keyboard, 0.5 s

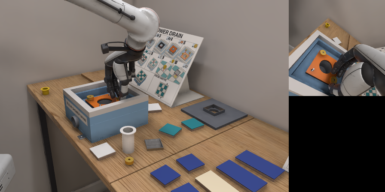R -85 387 870, 2 100 1, -52 0 85, 26, tips 22 43 176, 34 90 178, 9 91 178, -14 57 94, -30 56 85. Base. Camera 492, 0 41 91, 100 -1 0

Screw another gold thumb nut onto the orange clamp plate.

> d2 f7 s1 q26 x10 thumb 0 5 0 index 0 -6 0 middle 0 -8 0
